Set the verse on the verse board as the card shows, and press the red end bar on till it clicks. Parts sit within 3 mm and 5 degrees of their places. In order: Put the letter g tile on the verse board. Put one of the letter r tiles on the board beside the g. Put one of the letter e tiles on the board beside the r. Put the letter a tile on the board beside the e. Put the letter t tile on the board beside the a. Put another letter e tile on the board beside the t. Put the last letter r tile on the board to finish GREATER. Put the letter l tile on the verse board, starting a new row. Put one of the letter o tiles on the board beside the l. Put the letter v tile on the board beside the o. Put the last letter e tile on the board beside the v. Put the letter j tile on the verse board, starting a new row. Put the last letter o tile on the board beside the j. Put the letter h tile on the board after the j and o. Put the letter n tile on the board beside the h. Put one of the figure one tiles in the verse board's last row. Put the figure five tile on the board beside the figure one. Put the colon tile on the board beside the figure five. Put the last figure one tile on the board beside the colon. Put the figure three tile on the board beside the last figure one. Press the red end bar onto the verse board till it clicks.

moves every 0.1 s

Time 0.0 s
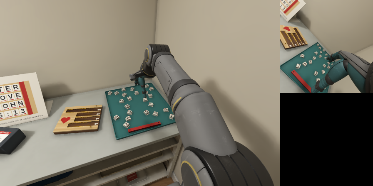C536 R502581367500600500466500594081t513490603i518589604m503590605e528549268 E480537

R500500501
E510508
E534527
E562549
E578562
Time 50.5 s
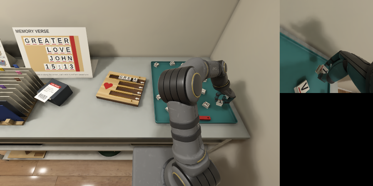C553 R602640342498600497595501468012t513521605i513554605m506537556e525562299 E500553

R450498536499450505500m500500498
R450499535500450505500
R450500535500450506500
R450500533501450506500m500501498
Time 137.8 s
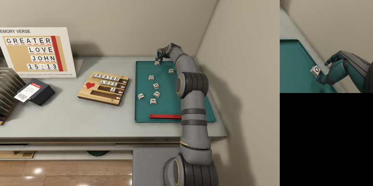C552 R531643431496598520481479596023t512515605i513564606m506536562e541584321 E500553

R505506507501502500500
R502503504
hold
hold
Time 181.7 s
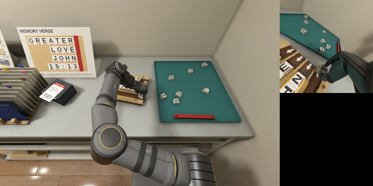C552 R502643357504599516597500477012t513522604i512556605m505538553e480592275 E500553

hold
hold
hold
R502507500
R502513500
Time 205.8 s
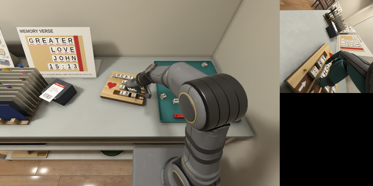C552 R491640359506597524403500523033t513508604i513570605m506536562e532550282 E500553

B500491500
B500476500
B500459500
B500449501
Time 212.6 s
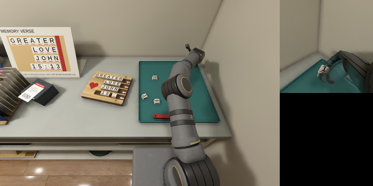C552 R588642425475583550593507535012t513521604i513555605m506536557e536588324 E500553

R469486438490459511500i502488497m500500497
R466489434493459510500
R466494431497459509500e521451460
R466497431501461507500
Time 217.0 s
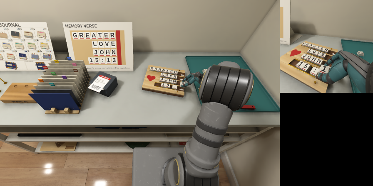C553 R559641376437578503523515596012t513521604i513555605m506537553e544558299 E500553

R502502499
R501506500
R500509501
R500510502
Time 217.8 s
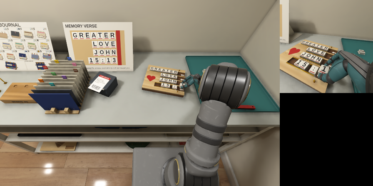C553 R560645376437578503523515596012t513521604i513555605m506537553e545559301 E500553

R500507499
R500514499
R500516499
R500514501
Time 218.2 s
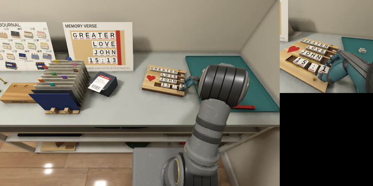C553 R559648376437578503523515596012t513521604i513555605m506537553e545560302 E500553

R501509502
R501505504
R501502502505501498500
R500502500511501497500
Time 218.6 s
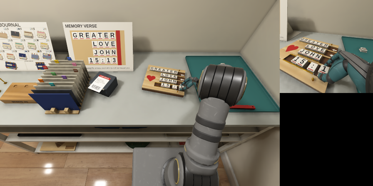C553 R560650377437578503523515596012t513521604i513555605m506537553e546561304 E500553

R500502497513500497500
R500502497512500497500
R500502498
hold
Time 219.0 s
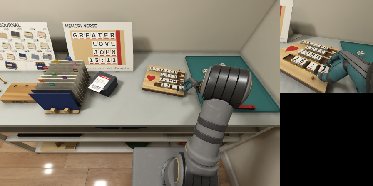C552 R560651376440579514524501597012t513521604i513555605m506537553e547560302 E500553

R500501499
hold
hold
R499500500497501501500
R499500501495502501500
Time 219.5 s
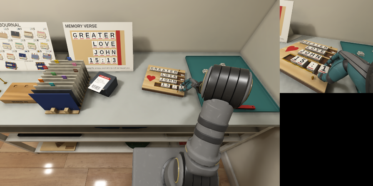C553 R560651376440579514524501597012t514522604i513555606m506537553e547560302 E500553

R499500502493502502500
R500500503493502501500
R500500504495501501500
hold
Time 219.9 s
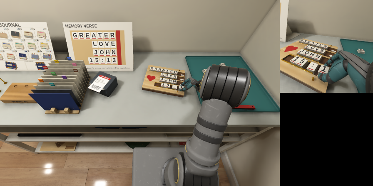C552 R559651377439579510526507596012t513521604i514555605m506537553e546560303 E500553

R500501502503500500500
R500501500507500498500
R500502499509500498500
R500502499508500498500
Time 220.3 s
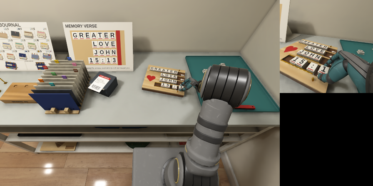C552 R559651377440579514526503597013t513520604i514554605m506537553e547560302 E500553

R500502499
hold
R500502500
hold
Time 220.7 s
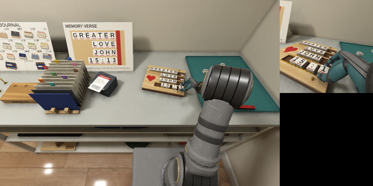C552 R560651377441579517526499597013t514520604i514554605m506537553e547560302 E500553

hold
R500500501
hold
hold
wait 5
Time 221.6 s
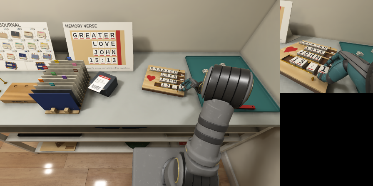C552 R560651377441579517526499597013t514520604i514554605m506537553e547560302 E500553

R500501500t499508499i500492498
Rt500502500i500498500
Rt500499500i500501500
R500501500t500498500i501502500
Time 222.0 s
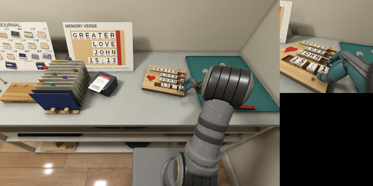C552 R560651377441579517526499597014t514519604i513555606m506537553e547560302 E500553

R501499500499500500500t500498500i500502500
R502495499498500500500t500497500i500503500
R507492499495500501500t499493500i500508500m500500502
R511491497492500502500t499495500i500508500m500500505
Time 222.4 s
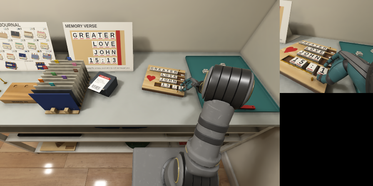C553 R561649376441579515526501597021t514515604i514560606m506537554e547559301 E500553

R514492493490500503500t499498500m500499506
R514494488490500503500i499502500m500499506
R510498483492500502500t499501500
R505502482494500501500m499500503
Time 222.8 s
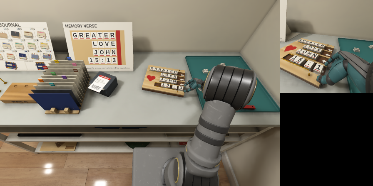C553 R564648372438578507526512596023t513514604i513564606m506536561e547559301 E500553

R500507485
R497509491
hold
R498504499
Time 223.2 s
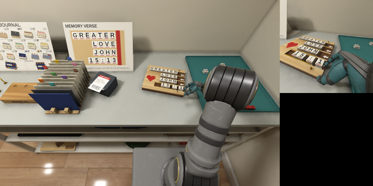C552 R564650369438578505526514596023t513514604i513564606m505536562e547559300 E500553

hold
hold
hold
R494500502
R487500503
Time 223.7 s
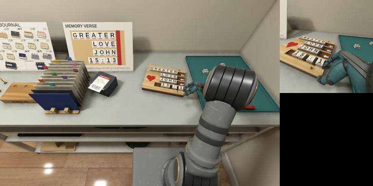C552 R564650369438578505526514596023t513514604i513564606m505536562e547559300 E500553

R479500505
R475500506
R476499506
R481500505
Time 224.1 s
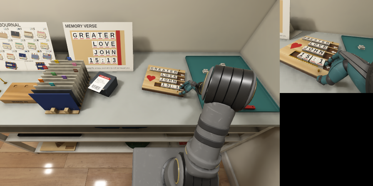C552 R556650371438578505526514596023t513514604i513564606m505536562e545558299 E500553

R488500503
R494500502
hold
hold
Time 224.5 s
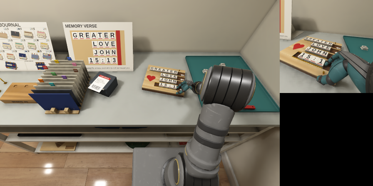C552 R553650372438579505526514596023t513514604i513564606m505536562e544557298 E500553

hold
hold
R502498500t500498500i500502500
R504495500t500493500i500507500
R504489500
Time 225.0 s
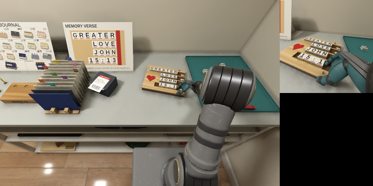C553 R554650372438578505526514596028t513511604i513568606m505536562e544557298 E500553

R504483500
R506478501500498498500
R510475502500495495500
R520479505500489490500
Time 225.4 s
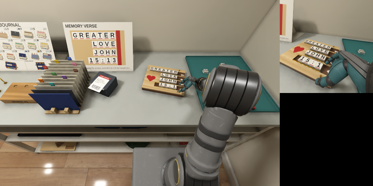C552 R556643372440580504523513596033t513508604i513571606m505536562e544555295 E500553

R530486507500483486500
R541493510501477480500
R549496511502473477500
R553498512505470474500
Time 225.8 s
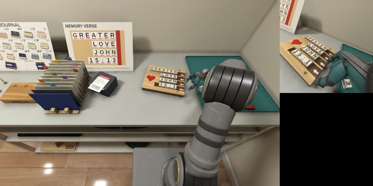C552 R567641374455589494505510599034t513508604i513571606m505536562e546558299 E500553

R555499512507469474500
R554500511510470475500
R551502510511471477500
R544507508511475481500
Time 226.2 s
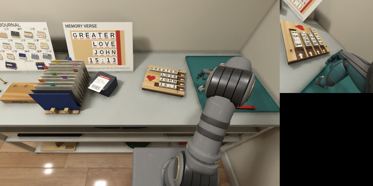C553 R587641378487599493471503596034t513508604i513571606m505536562e552563305 E500553

R536513507509480485500e516517513
R525516506507486489500
R516515506505492493500
R509511505503496496500
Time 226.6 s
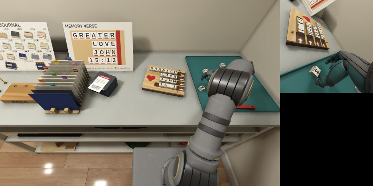C553 R595645380499600499457500590034t513508604i513571606m505536562e557568309 E500553

R504507504
hold
hold
hold
hold
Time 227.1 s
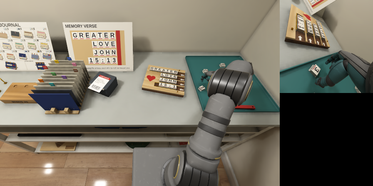C553 R596647381500600500456500590034t513508604i513571606m505536562e557569309 E500553

R496508500t500507500i500496500
R493516500500499501500
R492521500i500496500
R494521500t500504500i500495500
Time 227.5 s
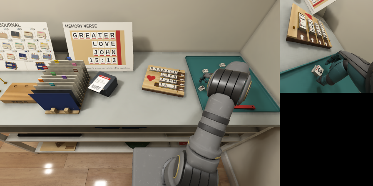C553 R594652381500600500455500589025t513514604i513567606m505536562e558570310 E500553

R496517500t500504500i500495500
R498512501i500495500
Rt500504500i500494500
R500503500t500504500i500494500
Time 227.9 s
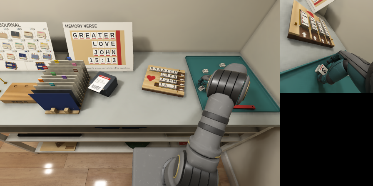C553 R593655381499600500455500589019t513518605i513561606m505536562e558572311 E500553

Rt500504500i500494500
Rt500504500i500494500
Rt500504500i500493500
R500498500t500502500i500497500
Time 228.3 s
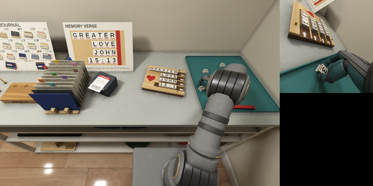C553 R593656381499600500455500589013t513520605i513556606m505536562e558572311 E500553

R500490500t500504499i501494498
R499481500t500509498i501490497m501500498
R496474499500497500500t501513497i502487496m501500497
R490471498499492501500
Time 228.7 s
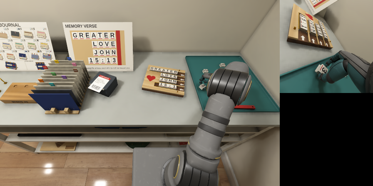C553 R593651381499600500454500589012t513521605i513554605m505536561e557570310 E500553

R480473496498484502500t501514496i502487496m500500497
R470476495497476504500m500500497
R458480493496467505500
R451484492495461505500
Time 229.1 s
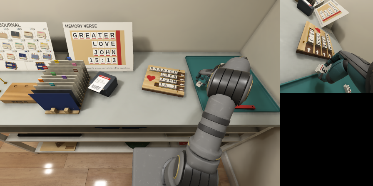C553 R583643379496600497432500574012t513521604i513554605m506536557e556568309 E500553

R447489491494458505500t501513497m500500497
R447495492493459505500
R454501493493464504500e490513515
R462505494494470503500
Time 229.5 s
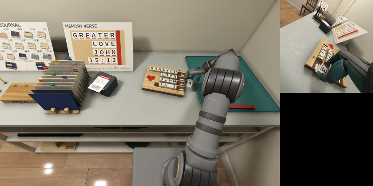C553 R567641376495599488408500539012t513521604i513554605m506537554e554571312 E500553

R472509496496479502500m500501498
R481511499498487501500
R489509500499493501500
R494507501
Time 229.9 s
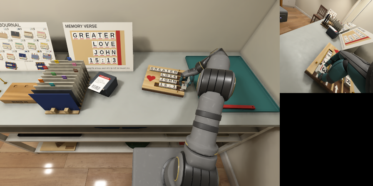C553 R561644375496599485403500524012t513521604i513554605m506537553e552574315 E500553

hold
hold
hold
hold
R500506501
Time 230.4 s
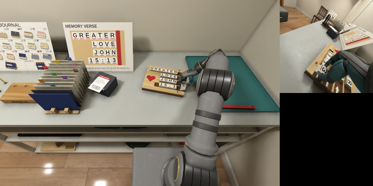C553 R560645376496599485403500524012t513521604i513554605m506537553e552574315 E500553

R499512501500500499500
R499515501
R499513501
R500508503
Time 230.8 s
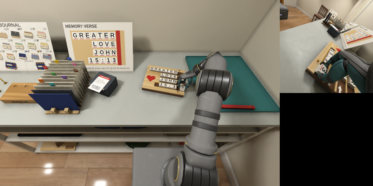C553 R560649376497599485403500523012t513521604i513554605m506537553e552575316 E500553

R501505504501500500500
R501503502506500499500
R500503499511500497500
R498503497513500497500
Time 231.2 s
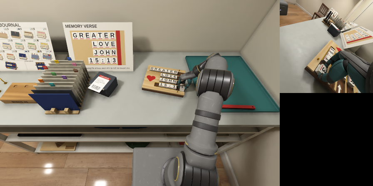C553 R560651377498600491403500524012t513521604i513554605m506537553e552575316 E500553

R496504497512500497500
R492503499
R488502501
R485500503
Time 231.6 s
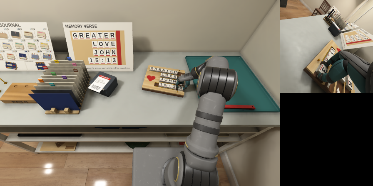C552 R558651377500600500403500524012t513521604i513554605m506537553e550570313 E500553

R485500503
R487500503
R489500502
hold
